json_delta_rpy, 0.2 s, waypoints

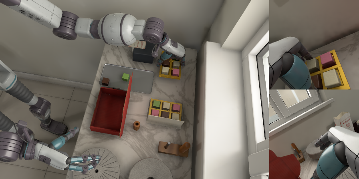R 544 -71 972, 47 73 -50, 87 -48 11, 119, tips 21 -14 152, 30 130 154, 6 130 155. L 721 480 864, 1 0 -100, -90 -43 -1, 73, tips 21 6 153, 21 -120 156, 9 -55 79. Base. Camera 749 -189 1792, -14 44 -89, 92 38 5

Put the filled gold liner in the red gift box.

{"right": {"position": {"x": -0.3, "y": 0.1, "z": 0.0}}, "left": {"position": {"x": -5.3, "y": -2.0, "z": 43.0}, "rotation": {"roll": -0.1, "pitch": 0.2, "yaw": 0.0}, "grip": 0.48, "thumb": {"thumb_x": 0.0, "thumb_y": -14.6, "thumb_z": 2.0}, "index": {"index_x": 0.0, "index_y": 8.4, "index_z": 1.4}, "middle": {"middle_x": 0.0, "middle_y": 0.0, "middle_z": -0.1}}}
